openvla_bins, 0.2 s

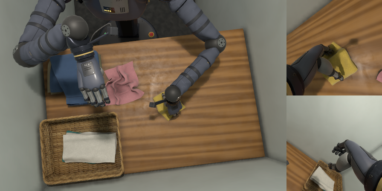R -128 -3 690, 14 56 82, 24 78 -57, 40, tips 15 19 124, 21 74 126, 4 74 126, -12 75 122, -27 76 109. L 129 47 1132, -14 -22 96, -38 -89 -26, 94, tips 15 8 124, 21 -101 125, 4 -101 125, -12 -102 121, -28 -100 104. Base. Camera 1169, 0 -10 -100

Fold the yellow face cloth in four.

128 128 128 128 128 128 106 128 128 128 128 128 128 128 128 128 128 128 128 128 128 128 132 133 128 127 128 126 253 128 128 128 128 128 128 128 128 128 128 128 128 128 128 128 128 128 128
